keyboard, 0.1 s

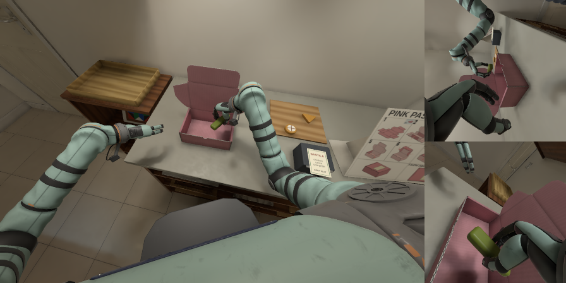R 47 472 402, 0 100 0, -74 0 67, 25, tips 12 20 104, 18 58 105, 3 58 105. L -225 466 340, 8 74 67, -97 20 -11, 41, tips 13 -13 105, 18 -66 105, 3 -67 105. Base. Head -14 53. Camera 1397, 2 85 53, 100 -2 0

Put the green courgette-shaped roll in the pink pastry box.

R> a14 w5 q4 x15
